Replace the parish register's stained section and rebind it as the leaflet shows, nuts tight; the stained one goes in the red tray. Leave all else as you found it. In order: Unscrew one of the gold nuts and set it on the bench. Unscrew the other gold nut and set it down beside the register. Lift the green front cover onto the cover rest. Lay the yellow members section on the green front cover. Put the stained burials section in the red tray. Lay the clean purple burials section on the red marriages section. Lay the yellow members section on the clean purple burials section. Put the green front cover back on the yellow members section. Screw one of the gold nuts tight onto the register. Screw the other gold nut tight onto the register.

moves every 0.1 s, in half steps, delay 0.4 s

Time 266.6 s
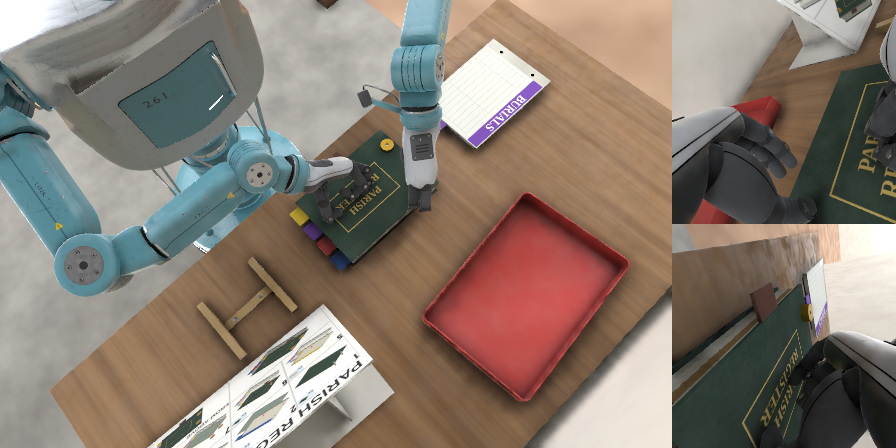C570 R484713335539581456575500566030t516516607i516578607m506544575e389675300 L513708339500600493489507599033t520477625i524429626m507429625e521653438

L481500523t498505500
L469502513t501504501
L463502500t503503501
L460502488t506501501
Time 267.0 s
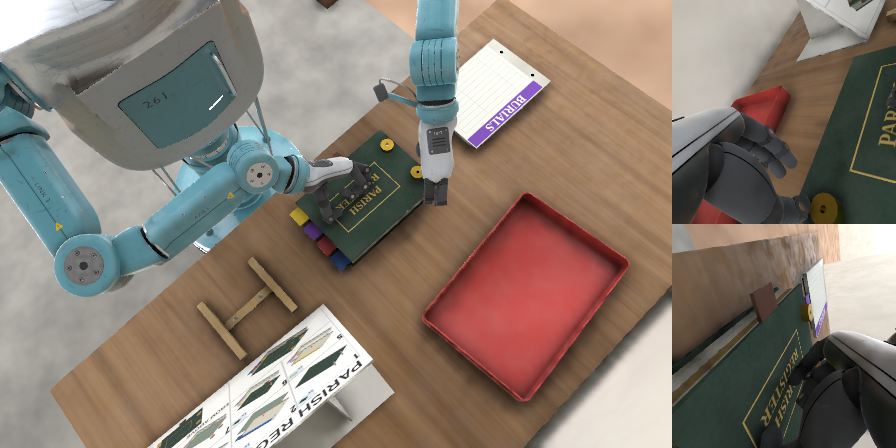C570 R484713335539581456575500566030t515516607i516578607m506544575e389675300 L519708342501600493489507599031t514475624i524429626m507429625e521653442

L471504477t508497500
L486502471t507494500
L505502472t504495499
Rt504499500i500499500 L520500476t501497500
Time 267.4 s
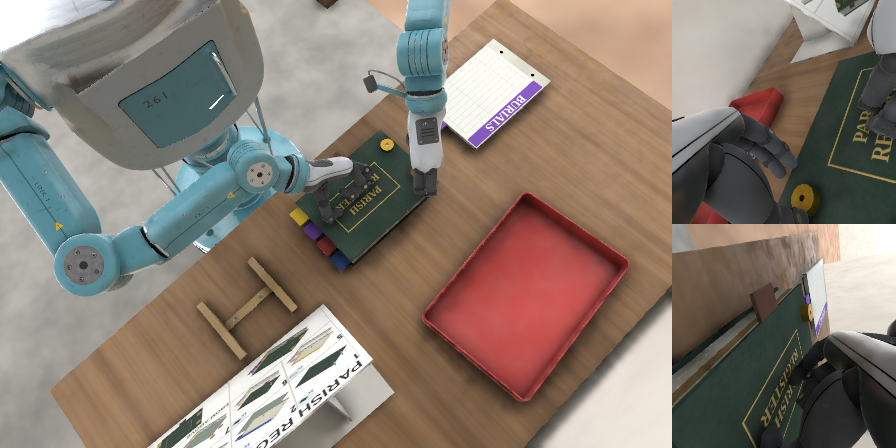C570 R484713335538581456575500566030t515516607i516578607m506544575e389675300 L514707346501600493489507599039t508482624i524429626m507429625e521653445

L531500487t499498500
L538500497
L541502511t495500500
L533502523t493502500
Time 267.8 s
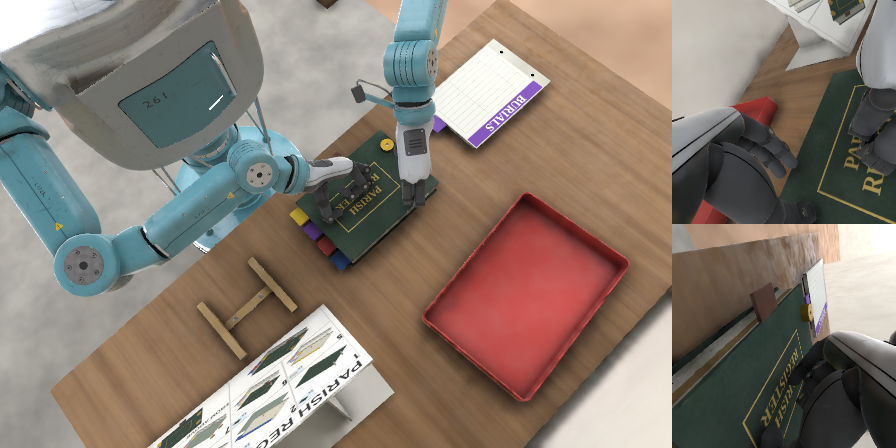C570 R484713335539581456575500566030t515516607i516578607m506544575e389675300 L510708341501600493489507599036t517479625i524429626m507429625e521654439

L517504530t494505500e497494525
L500502530t495508501e497490529
L482500525
L468502518t500504501
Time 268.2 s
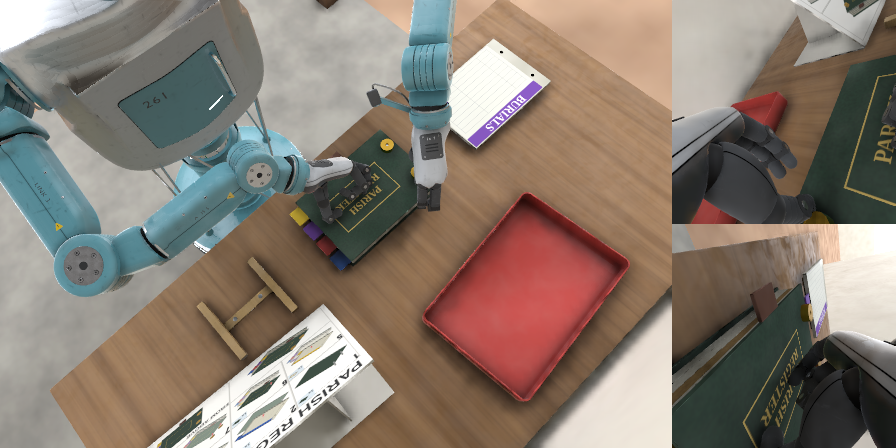C570 R484713335539581456575500566030t515516607i516578607m506544575e389675300 L517707339500600493489507599030t519474624i524429626m507429625e521654439

L474502511t503502500
Lt505501500
Lt506499500
L501502497t504498500
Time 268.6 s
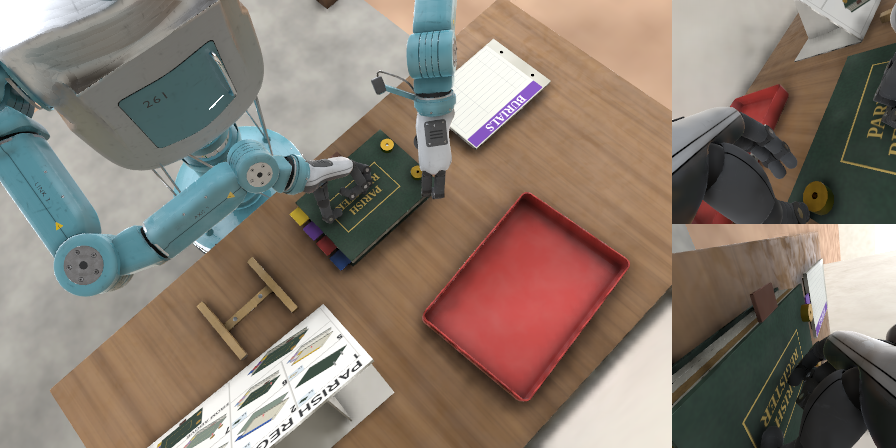C570 R484713335539581456575500566030t515516607i516578607m506544575e389675300 L517707345501600493489507599034t511478624i524429626m507429625e521653444

hold
L490502491t502497500
L479502481t501496500
L478500473
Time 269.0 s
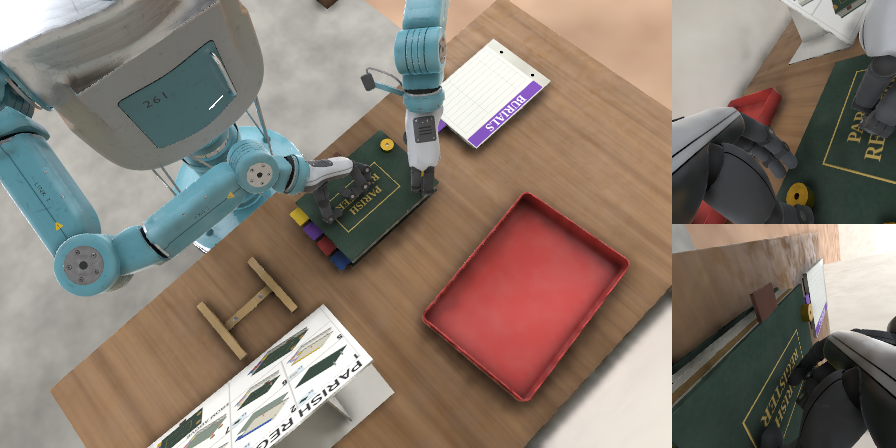C570 R484713335539581456575500566030t515516607i516578607m506544575e389675300 L514707347501600493489507599037t514481624i524429626m507429625e520653446

L487500469t501494499
L505502472t499497500
L521502478t499500500
L532500489
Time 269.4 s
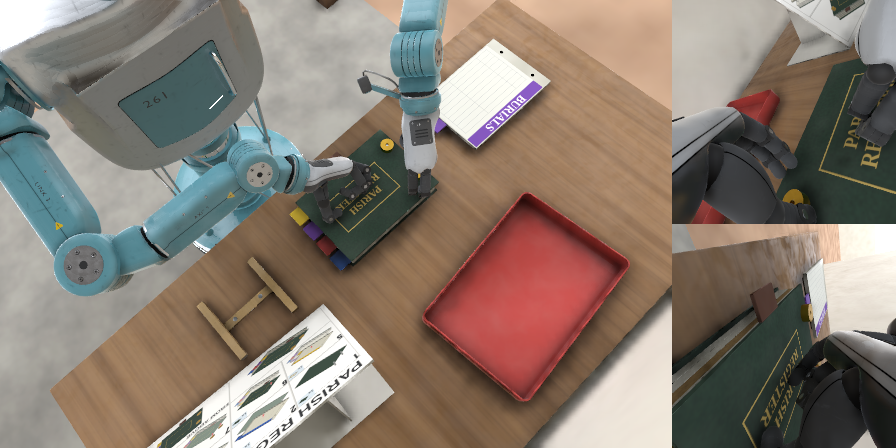C570 R484713335539581456575500566030t515516607i516578607m506544575e389675300 L512708345501600493489507599038t516482625i524429626m507429625e521653444

L539500499
L540500512t496501500
L533502521t495503500
L516504528t494506500
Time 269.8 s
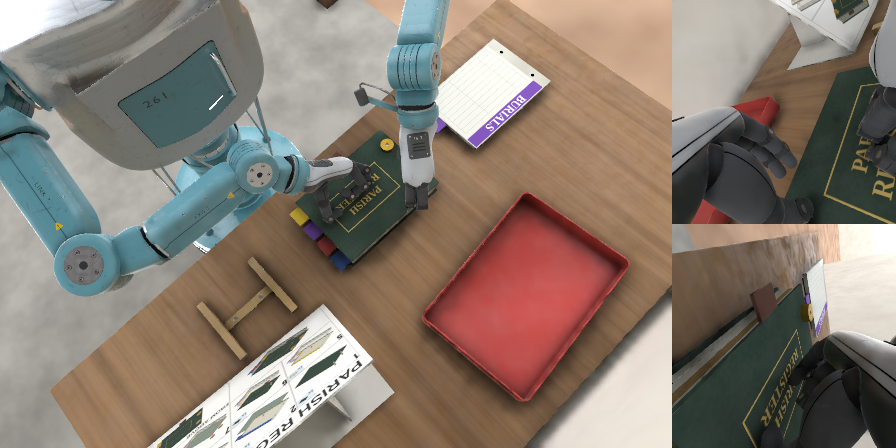C570 R484713335539581456575500566030t515516607i516578607m506544575e389675300 L512708339501600493489507599033t517477625i524429626m507429625e521654438

Ri500499501 L500502530t495508501
L481500523
L469502513t501504501
L463502500t503502500
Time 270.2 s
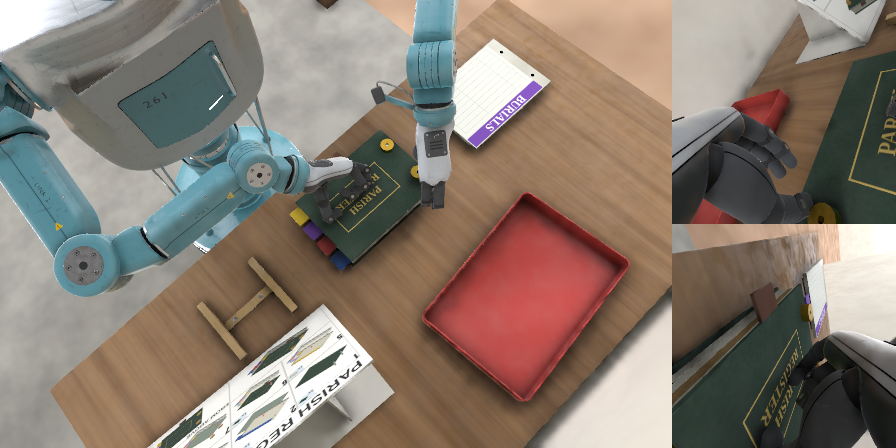C570 R484713335539581456575500566030t515516607i516578607m506544575e389675300 L518707340501600493489507599028t517472624i524429626m507429625e521654440

Ri500501500 L462502488t506500500
L470502476t508497500e504496472
L485500469t507493500
L505500472t504493500
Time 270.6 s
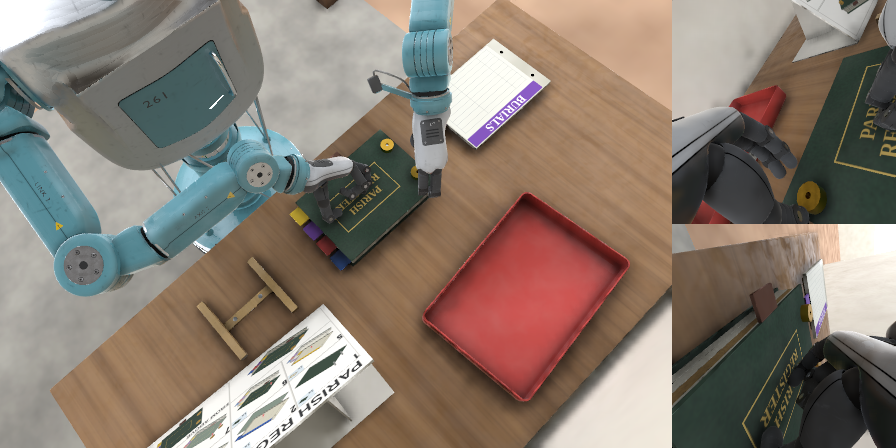C570 R485713335539581457575500566030t515516607i516577608m506544575e389675300 L516707346501600493489507599036t509480624i524429626m507429625e521654445

L521502478t500497500
L531502487
L538500497t498500500
L540500512t495500500
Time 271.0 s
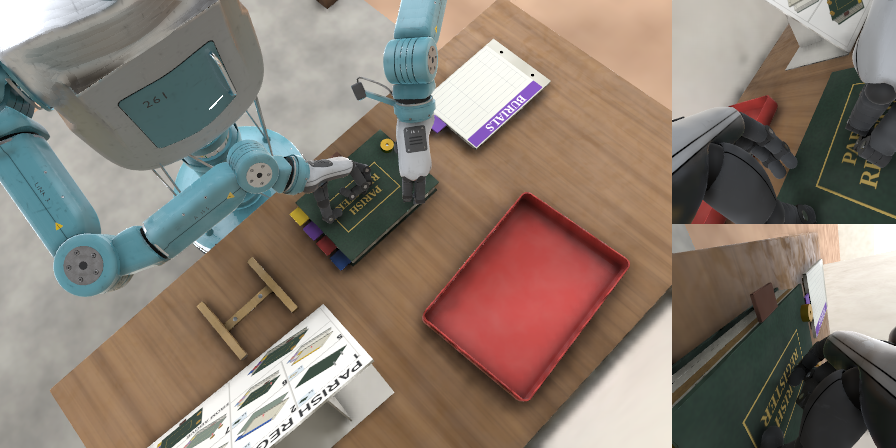C570 R484713335539581457575500566030t515516607i516578607m506544575e389675300 L510708342501600493489507599037t516481625i524429626m507429625e521653440

L533502523t494502500
L516504528t494505500
L500502530t496508501
Ri500500501 L483500522t499504500
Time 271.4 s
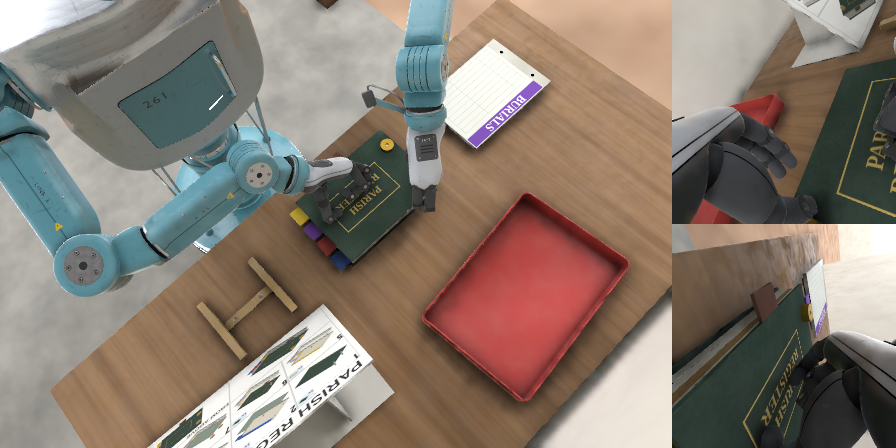C570 R484713335539581457575500566030t515516607i516578607m506544575e389675300 L515707339500600493489507599032t519476624i524429626m507429625e521653438

L469502513t502504501
L463502500
L460502488t506500501
Rt505499500 L470502476t508496500
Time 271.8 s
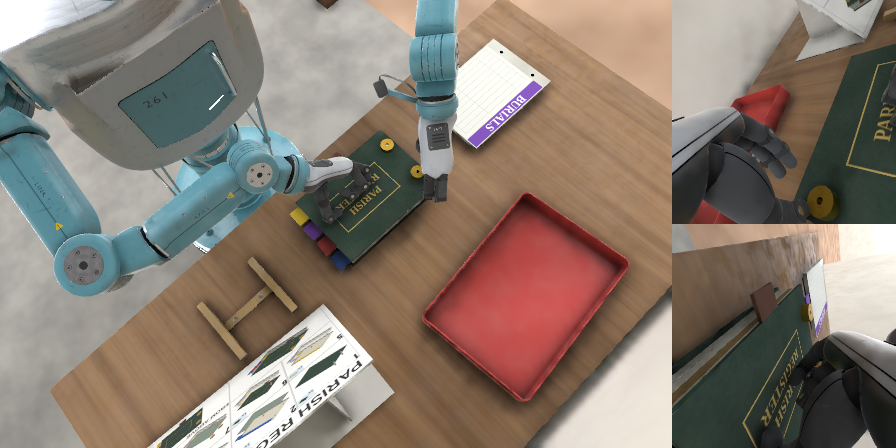C570 R484713335539581456575500566030t515516607i516578607m506544575e389675300 L519707344501600493489507599032t512476624i524429626m507429625e521653443

L485500469t507493499
L505500470t504494499
Ri500501500 L520500476t500497500
L531502487t498499500e501492491
